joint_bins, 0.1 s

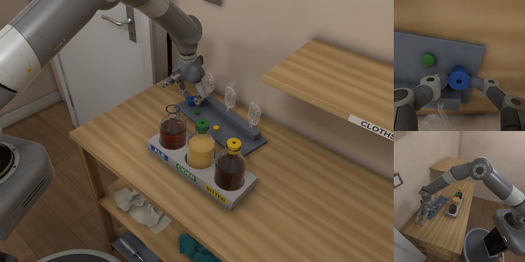R joints 28 54 9 78 -24 47 -88, 701 -264 45, 13 -6 -99, 48 88 1, 33, tips 0 -30 176, 30 124 157, 0 26 178, -30 124 157. Torso joints 769. Base. Camera -238 -528 754, 72 18 -67, 27 -96 3

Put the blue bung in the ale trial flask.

128 128 128 128 128 128 128 25 128 130 127 128 126 130 128 127 127 128 128 128 128 128 128 128
